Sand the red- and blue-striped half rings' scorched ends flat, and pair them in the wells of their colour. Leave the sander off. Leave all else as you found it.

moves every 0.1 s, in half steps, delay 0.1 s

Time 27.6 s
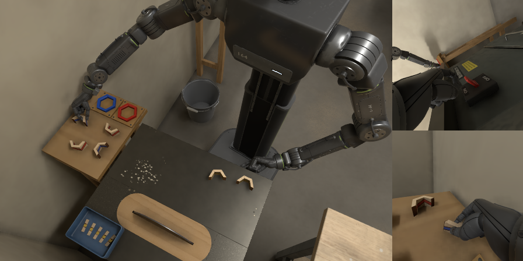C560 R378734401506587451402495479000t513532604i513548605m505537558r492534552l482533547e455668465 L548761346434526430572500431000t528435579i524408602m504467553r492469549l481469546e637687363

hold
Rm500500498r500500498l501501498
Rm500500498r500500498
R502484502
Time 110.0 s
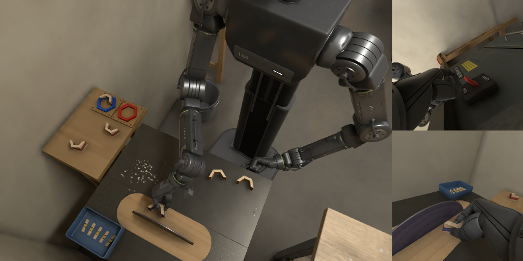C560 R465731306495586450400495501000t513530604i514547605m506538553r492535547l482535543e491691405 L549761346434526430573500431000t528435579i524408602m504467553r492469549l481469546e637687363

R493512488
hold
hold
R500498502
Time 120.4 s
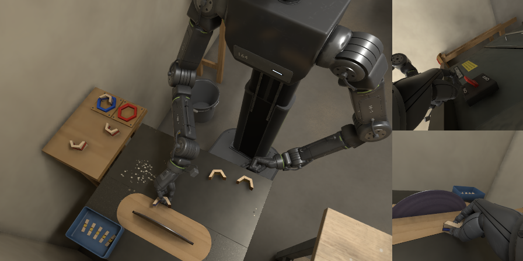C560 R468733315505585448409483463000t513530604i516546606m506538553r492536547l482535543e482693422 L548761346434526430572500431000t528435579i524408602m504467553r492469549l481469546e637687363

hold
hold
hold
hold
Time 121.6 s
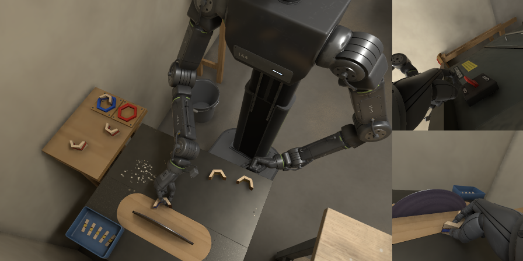C560 R468734315505585448409483463003t513528604i516549606m506538553r492536547l482534543e482693422 L548761346434526430572500431000t528435579i524408602m504467553r492469549l481469546e637687363

Rt500497500m500498506l501499504
Ri497504500m500498506l500500504
Rm500500505r500498503l500499503
Rm500501504r500498503
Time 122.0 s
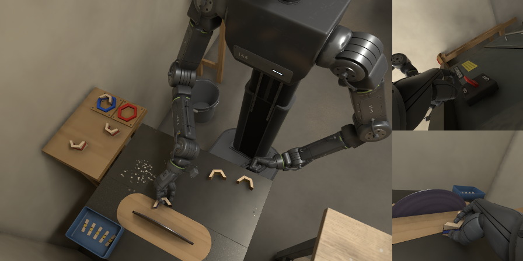C560 R468734315505585448409483463008t513524604i514555606m506536559r492535550l482534546e482693422 L548761346434526430572500431000t528435579i524408602m504467553r492469549l481469546e637687363

Rm500500502r500498503l500500501
Rm499500502r500500502l500500501
hold
Rr500501502l501499502
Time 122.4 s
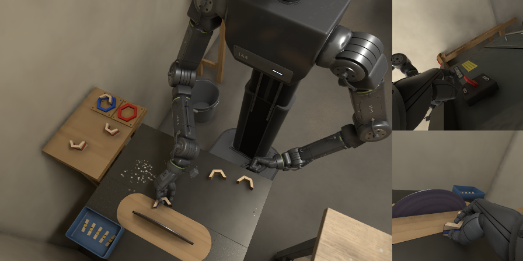C560 R468734315505585448409483463009t513524604i513555606m505536562r492533554l482533548e482693422 L548761346434526430572500431000t528435579i524408602m504467553r492469549l481469546e637687363

hold
R500496502l500500501
R500480502l500500501
R500462504500498500500
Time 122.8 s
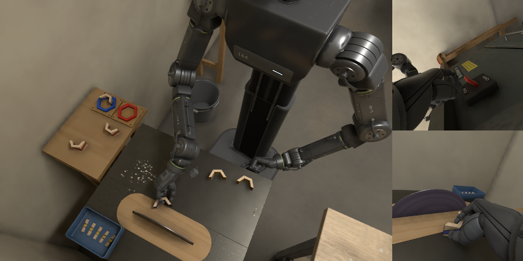C560 R468734315505585448409483463009t513524604i513555606m505536562r492534555l482533549e482693422 L548761346434526430572500431000t528435579i524408602m504467553r492469549l481469546e637687363

R495446508502494496500e469488508
R487440515505490490500e453480514
R482444521507486483500
R480456524509484481500
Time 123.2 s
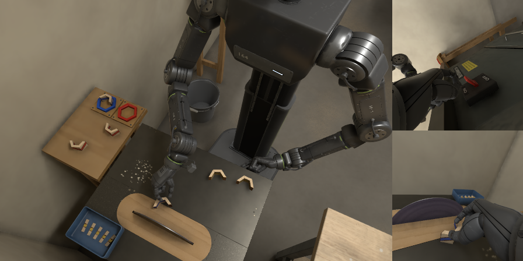C560 R467725316509586450409486460009t513524604i513555606m505536562r492534555l482533550e478692423 L548761346434526430572500431000t528435579i524408602m504467553r492469549l481469546e637687363

R485472519507486485500
hold
hold
hold
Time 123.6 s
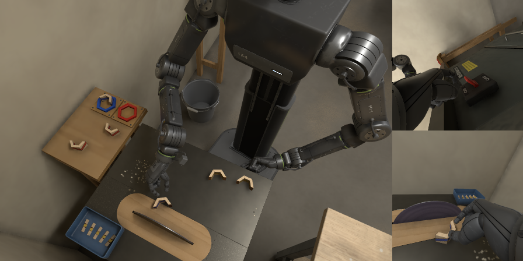C560 R465721319519586453412495454009t513524604i513555606m505536562r492534555l482533550e471689426 L548761346434526430572500431000t528435579i524408602m504467553r492469549l481469546e637687363

hold
hold
hold
hold
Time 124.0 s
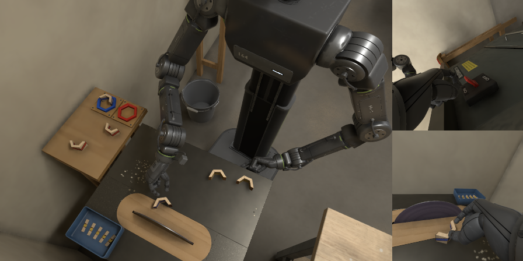C560 R465721319520586454412495453009t513524604i513555606m505536562r492534555l482533550e471688426 L548761346434526430572500431000t528435579i524408602m504467553r492469549l481469546e637687363

hold
hold
hold
hold
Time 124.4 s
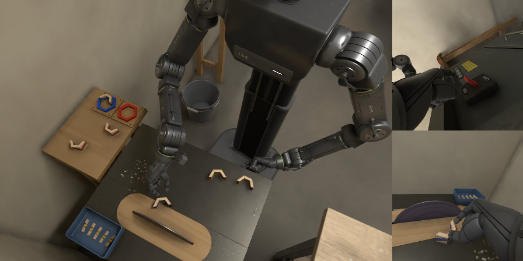C560 R465721319520586454412495453009t513524604i513555606m505536562r492534555l482533550e471688426 L548761346434526430572500431000t528435579i524408602m504467553r492469549l481469546e637687363

hold
hold
hold
hold
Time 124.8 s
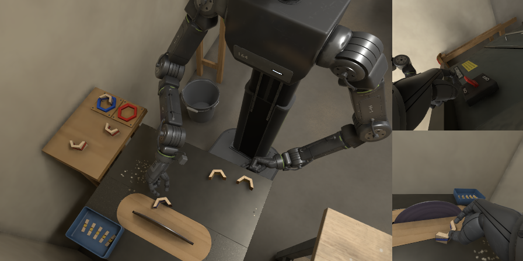C560 R465721319520586454412495453009t513524604i513555606m505536562r492534555l482533550e471688426 L548761346434526430572500431000t528435579i524408602m504467553r492469549l481469546e637687363

hold
hold
hold
hold
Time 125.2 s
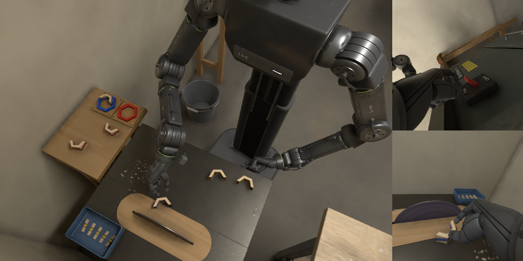C560 R465721319520586454412495453009t513524604i513555606m505536562r492534555l482533550e471688426 L548761346434526430572500431000t528435579i524408602m504467553r492469549l481469546e637687363

hold
hold
hold
hold
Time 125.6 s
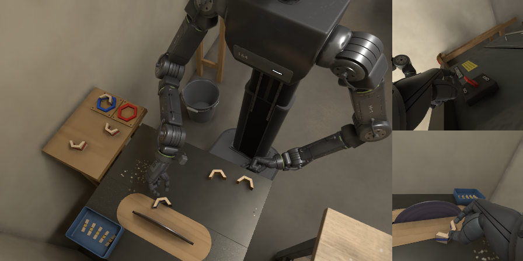C560 R465721319520586454412495453009t513524604i513555606m505536562r492534555l482533550e471688426 L548761346434526430572500431000t528435579i524408602m504467553r492469549l481469546e637687363

hold
hold
hold
hold
